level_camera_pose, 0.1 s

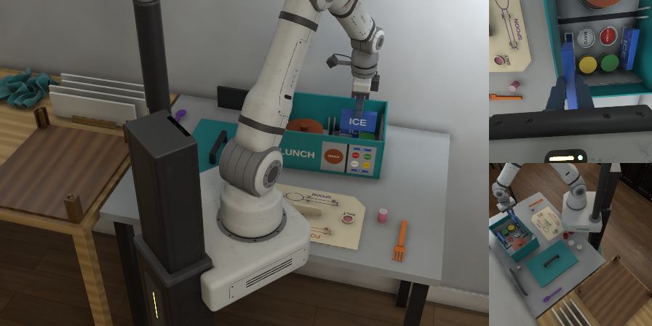R 308 967 1464, 0 100 0, 22 0 98, 15. Base. Camera 1177, -1 62 79, 100 1 0
R577742616500600500522500598015 B500500500

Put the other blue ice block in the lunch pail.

R577744616500600500522500598007
